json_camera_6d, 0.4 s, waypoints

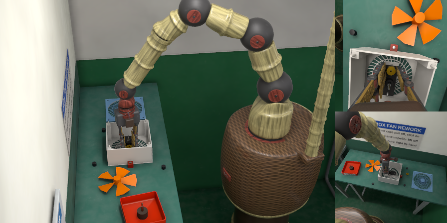R -158 139 2002, 0 81 58, -95 18 -24, 30. Base. Camera 1344, 0 -81 -59
{"arm": {"position": [-0.158, 0.139, 2.002], "rotation": [0.298, 0.557, -0.775, -0.954, 0.178, -0.240], "gripper": 0.030}, "base": [0.000, 0.000, 0.000]}

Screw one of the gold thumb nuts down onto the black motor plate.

{"arm": {"position": [-0.158, 0.139, 2.001], "rotation": [0.009, 0.583, -0.812, -1.000, 0.007, -0.006], "gripper": 0.018}, "base": [0.000, 0.000, 0.000]}
